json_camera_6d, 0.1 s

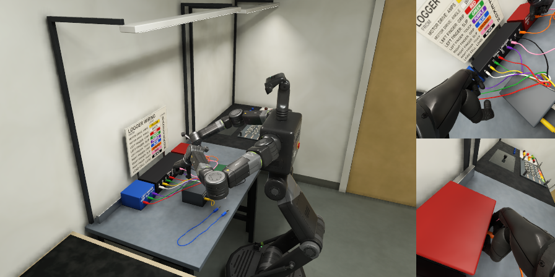R -106 130 2301, -30 85 43, 45 -27 85, 1, tips 13 36 105, 18 57 108, 6 46 62, -10 43 56, -22 42 51. L -132 210 1779, 0 90 43, 73 29 -62, 17, tips 16 -25 106, 17 -69 107, 6 -44 75, -10 -40 66, -22 -39 60. Base. Camera 1947, -1 -90 -43
{"right": {"position": [-0.106, 0.130, 2.301], "rotation": [-0.842, -0.450, 0.297, 0.446, -0.274, 0.852], "gripper": 0.001, "thumb": [0.013, 0.036, 0.105], "index": [0.018, 0.057, 0.108], "middle": [0.006, 0.046, 0.062], "ring": [-0.010, 0.043, 0.056], "little": [-0.022, 0.042, 0.051]}, "left": {"position": [-0.132, 0.210, 1.779], "rotation": [0.681, -0.316, 0.661, 0.732, 0.290, -0.616], "gripper": 0.017, "thumb": [0.016, -0.025, 0.106], "index": [0.017, -0.069, 0.107], "middle": [0.006, -0.044, 0.075], "ring": [-0.010, -0.040, 0.066], "little": [-0.022, -0.039, 0.060]}, "base": [0.000, 0.000, 0.000]}

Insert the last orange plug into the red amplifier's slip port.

{"right": {"position": [-0.105, 0.128, 2.300], "rotation": [-0.844, -0.453, 0.287, 0.438, -0.271, 0.858], "gripper": 0.001, "thumb": [0.021, 0.057, 0.091], "index": [0.024, 0.036, 0.093], "middle": [0.006, 0.046, 0.062], "ring": [-0.010, 0.043, 0.055], "little": [-0.022, 0.042, 0.051]}, "left": {"position": [-0.134, 0.210, 1.781], "rotation": [0.681, -0.316, 0.660, 0.732, 0.288, -0.617], "gripper": 0.017, "thumb": [0.017, -0.025, 0.106], "index": [0.017, -0.068, 0.107], "middle": [0.006, -0.043, 0.074], "ring": [-0.010, -0.040, 0.066], "little": [-0.021, -0.039, 0.060]}, "base": [0.000, 0.000, 0.000]}
